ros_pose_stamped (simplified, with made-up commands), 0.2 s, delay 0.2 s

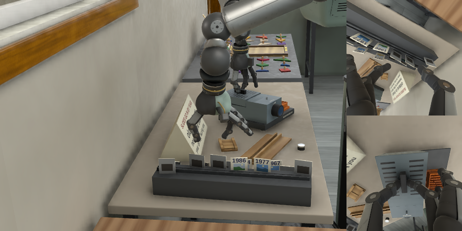R 349 -119 131, 0 -2 -100, -71 -70 1, 8, tips 0 -15 145, 23 79 144, 0 11 146, -23 79 144. L 559 491 193, 3 -27 -96, 99 10 0, 59, tips 0 39 145, 23 -102 129, 0 -37 146, -23 -102 129. Base. Camera 733 1723 702, -6 -94 -34, -100 8 -6
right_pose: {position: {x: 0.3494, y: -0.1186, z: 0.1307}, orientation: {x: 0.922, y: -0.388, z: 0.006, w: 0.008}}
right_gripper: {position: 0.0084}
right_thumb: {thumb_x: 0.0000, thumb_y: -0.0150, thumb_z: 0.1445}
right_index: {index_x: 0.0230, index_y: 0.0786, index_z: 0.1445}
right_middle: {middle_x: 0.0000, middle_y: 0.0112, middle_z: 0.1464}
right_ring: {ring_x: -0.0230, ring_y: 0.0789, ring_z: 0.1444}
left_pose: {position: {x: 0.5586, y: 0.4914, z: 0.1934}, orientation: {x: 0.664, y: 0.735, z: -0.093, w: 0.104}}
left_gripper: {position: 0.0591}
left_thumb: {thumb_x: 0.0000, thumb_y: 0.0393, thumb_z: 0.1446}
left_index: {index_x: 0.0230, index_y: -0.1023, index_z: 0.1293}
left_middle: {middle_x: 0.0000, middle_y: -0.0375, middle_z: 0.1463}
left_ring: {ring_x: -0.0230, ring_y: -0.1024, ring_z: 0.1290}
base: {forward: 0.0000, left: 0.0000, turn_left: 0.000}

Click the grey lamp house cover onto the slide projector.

right_pose: {position: {x: 0.3496, y: -0.1180, z: 0.1261}, orientation: {x: 0.922, y: -0.388, z: 0.006, w: 0.007}}
right_gripper: {position: 0.0000}
right_thumb: {thumb_x: 0.0000, thumb_y: 0.0102, thumb_z: 0.1315}
right_index: {index_x: 0.0230, index_y: 0.0800, index_z: 0.1434}
right_middle: {middle_x: 0.0000, middle_y: -0.0249, middle_z: 0.1234}
right_ring: {ring_x: -0.0230, ring_y: 0.0809, ring_z: 0.1434}
left_pose: {position: {x: 0.5586, y: 0.4912, z: 0.1936}, orientation: {x: 0.664, y: 0.735, z: -0.093, w: 0.104}}
left_gripper: {position: 0.0598}
left_thumb: {thumb_x: 0.0000, thumb_y: 0.0397, thumb_z: 0.1446}
left_middle: {middle_x: 0.0000, middle_y: -0.0378, middle_z: 0.1464}
left_ring: {ring_x: -0.0230, ring_y: -0.1027, ring_z: 0.1287}
base: {forward: -0.0001, left: 0.0000, turn_left: 0.000}
